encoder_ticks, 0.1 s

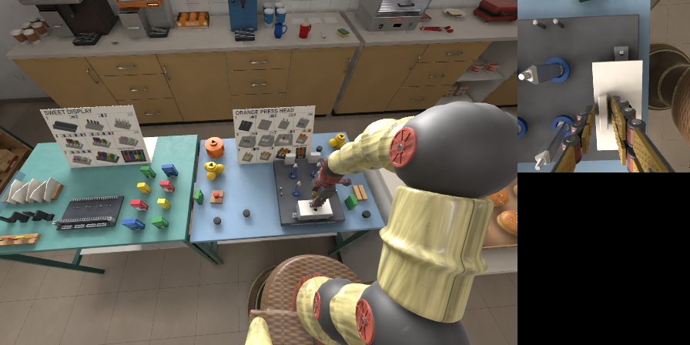R joints 5 -3 42 114 1 27 -103, 423 -32 129, 1 0 -100, -99 -13 -1, 26. Torso joints 256. Base. Camera 45 195 933, 53 3 -84, 6 -100 0
2104,2016,2527,3340,2055,2351,880,26,256,0,0,2048

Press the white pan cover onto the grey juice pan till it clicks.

2080,1994,2507,3348,2053,2386,915,48,256,0,0,2048
